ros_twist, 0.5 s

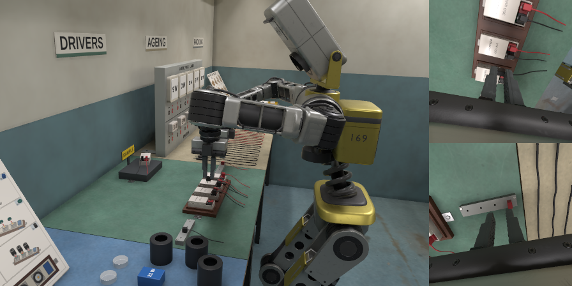R 389 -280 68, 0 0 -100, 1 -100 0, 20. L 375 60 112, 0 1 -100, -100 -1 0, 13. Base. Camera 148 1097 545, 19 -94 -29, -98 -21 4

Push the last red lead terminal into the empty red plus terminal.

right_twist: {linear: {x: 0.006, y: -0.030, z: -0.011}, angular: {x: 0.01, y: 0.00, z: -0.02}}
right_gripper: {position: 0.020}
left_twist: {linear: {x: -0.030, y: -0.232, z: -0.037}, angular: {x: -0.01, y: 0.00, z: 0.02}}
left_gripper: {position: 0.000}
cmd_vel: {linear: {x: 0.000, y: 0.000}, angular: {z: 0.000}}
